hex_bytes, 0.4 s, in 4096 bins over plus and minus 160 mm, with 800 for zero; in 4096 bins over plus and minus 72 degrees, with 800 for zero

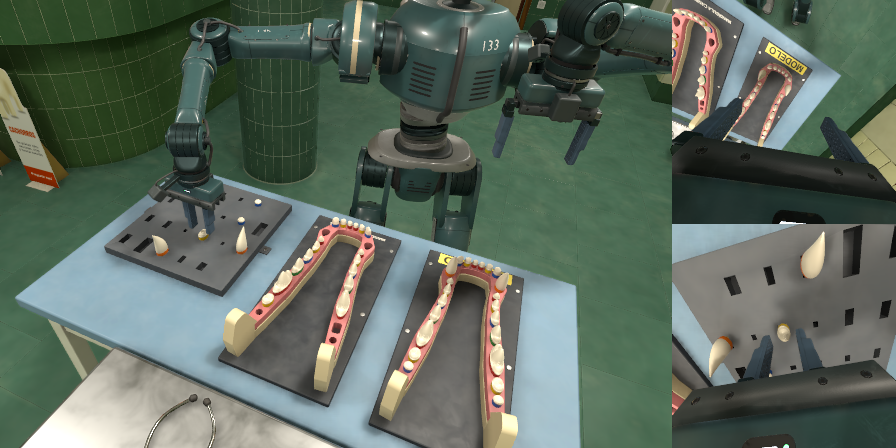R -253 641 735, 0 100 0, -93 0 38, 33. L 352 357 632, 0 100 0, 100 0 -8, 110. Base. Camera 677, 4 64 76, 100 -6 0

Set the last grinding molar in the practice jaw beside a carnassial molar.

7FE7F98ED800800800B22800800800800800800000800800800
